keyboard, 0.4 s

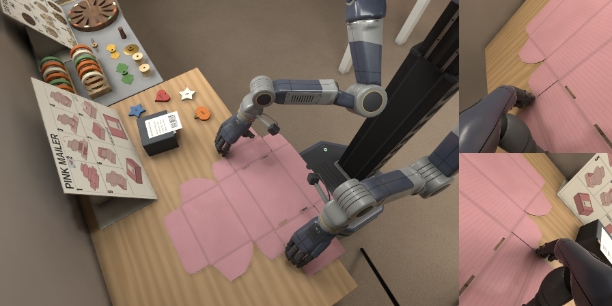R -11 809 482, 8 99 15, -86 14 -49, 96, tips 15 -12 123, 21 106 124, 4 106 125, -13 107 122, -28 104 102. L 178 810 158, 17 99 0, 85 -14 51, 96, tips 15 12 123, 21 -106 124, 4 -105 125, -13 -107 122, -28 -104 102. Base. Camera 832, -4 87 48, 100 5 0

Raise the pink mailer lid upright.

R> d1 w2 L> d1 w2 middle 0 -1 0
